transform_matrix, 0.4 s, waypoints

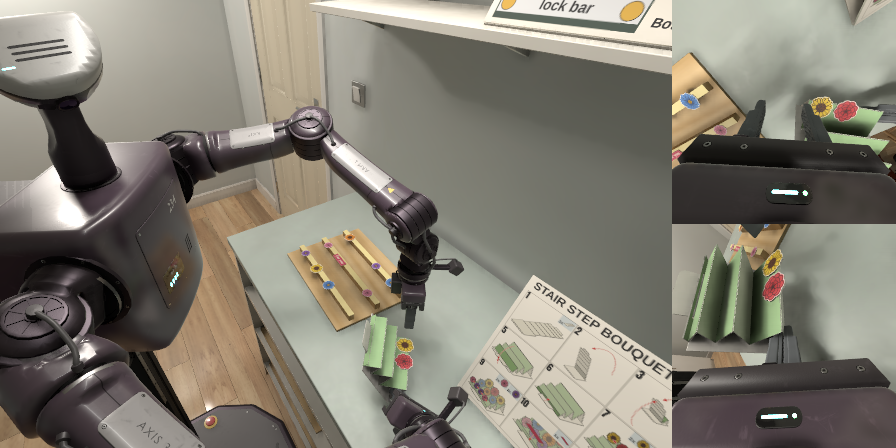R 527 -79 48, -19 84 -51, 77 -19 -61, 0. L 575 75 110, 0 -1 -100, -15 -99 2, 48. Base. Camera 416 -490 787, 0 81 -59, 100 -3 -4
right matrix: 0.609 0.770 -0.190 0.527 0.506 -0.192 0.841 -0.079 0.611 -0.609 -0.506 0.048; gripper: 0.000
left matrix: 0.989 -0.148 -0.003 0.575 -0.148 -0.989 -0.015 0.075 -0.001 0.015 -1.000 0.110; gripper: 0.048
base: 0.000 0.000 0.000

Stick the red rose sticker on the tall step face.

right matrix: 0.603 0.776 -0.183 0.526 0.509 -0.197 0.838 -0.080 0.614 -0.599 -0.514 0.048
left matrix: 1.000 0.024 -0.001 0.526 0.024 -1.000 -0.012 0.172 -0.001 0.012 -1.000 0.102
base: 0.000 0.000 -0.001
